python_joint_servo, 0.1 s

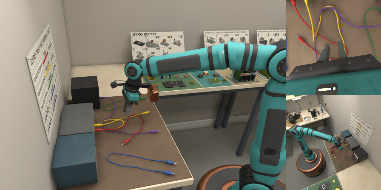R joints 23 3 106 8 62 136, 672 -224 71, 20 6 -98, 31 -95 1, 26. Base. Camera 638 604 663, -4 -86 -51, -100 3 4
arm.servo_j([0.397, 0.057, 1.846, 0.148, 1.080, 2.366])
arm.gripper.move(0.026)
base.move(0.000, 0.000, 0.000)

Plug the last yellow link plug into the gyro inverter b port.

arm.servo_j([0.384, 0.121, 1.768, -0.137, 1.392, 2.427])
